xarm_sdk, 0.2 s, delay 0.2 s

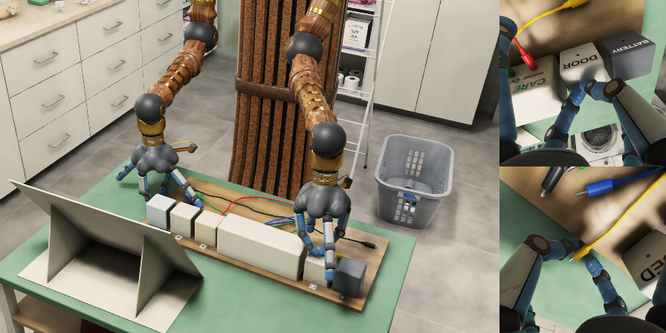R 544 -222 883, 2 5 -100, 97 -23 0, 21, tips 0 -21 179, 146 0 158, 0 20 179, -146 0 157. L 706 277 956, 20 8 -98, -36 93 0, 0, tips 0 8 179, 116 0 177, -1 -7 179, -115 0 177. Camera 1743 361 1854, -81 -21 -55, -28 96 5
right.set_servo_cartesian([543.9, -221.9, 882.9, 179.8, -3.0, 76.5])
right.set_gripper_position(91)
right.move_thumb(0.0, -20.6, 179.0)
right.move_index(145.5, 0.0, 157.8)
right.move_middle(-0.4, 19.8, 178.6)
right.move_ring(-146.1, 0.0, 157.4)
left.set_servo_cartesian([706.1, 276.8, 955.9, 179.8, 12.5, -159.2])
left.set_gripper_position(0)
left.move_thumb(0.0, 7.6, 178.8)
left.move_index(116.3, -0.1, 176.7)
left.move_middle(-0.5, -7.1, 178.9)
left.move_ring(-115.4, 0.4, 176.6)

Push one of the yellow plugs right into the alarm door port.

right.set_servo_cartesian([545.2, -223.3, 873.7, 179.8, -3.0, 76.5])
right.move_index(145.0, 0.0, 158.6)
right.move_middle(-0.4, 19.2, 178.2)
right.move_ring(-145.7, 0.0, 157.4)
left.set_servo_cartesian([706.1, 276.9, 954.6, 179.8, 12.4, -159.3])
left.move_thumb(0.0, 0.5, 174.9)
left.move_index(115.9, -0.1, 176.9)
left.move_middle(-0.3, 2.4, 172.9)
left.move_ring(-115.5, 0.4, 176.5)
